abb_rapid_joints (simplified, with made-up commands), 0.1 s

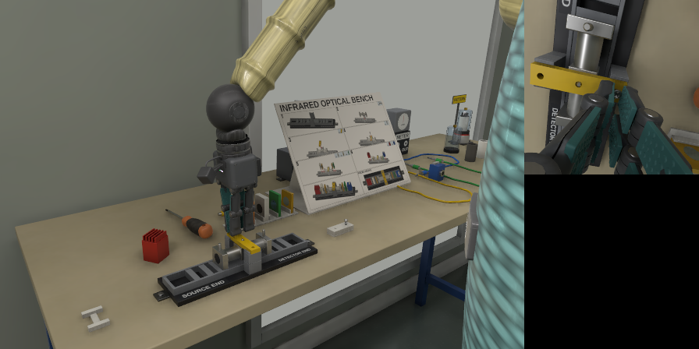R joints 134 42 14 121 101 44 -6, 593 -354 79, -3 -6 -100, 85 -52 1, 8. Torso joints 777. Camera 213 299 433, 43 -85 -32, -89 -45 0
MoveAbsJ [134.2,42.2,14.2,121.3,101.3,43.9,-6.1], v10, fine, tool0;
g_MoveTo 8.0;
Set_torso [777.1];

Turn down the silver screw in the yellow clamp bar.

MoveAbsJ [134.5,40.4,12.9,121.1,105.8,42.5,17.4], v80, fine, tool0;
g_MoveTo 6.2;
